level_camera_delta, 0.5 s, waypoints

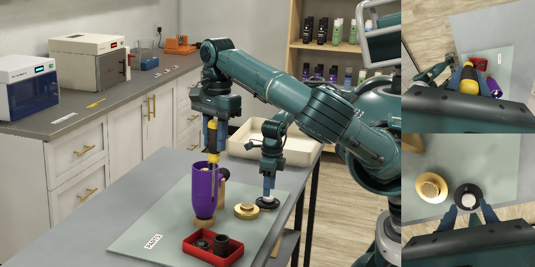R 238 727 1526, 0 100 0, 37 0 93, 52. L 39 407 1090, 0 100 -1, -71 0 71, 29. Base. Camera 1622, 1 33 94, 100 -2 0

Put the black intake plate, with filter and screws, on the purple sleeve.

R500518502500499500500 L500500500500500500472 B500500500
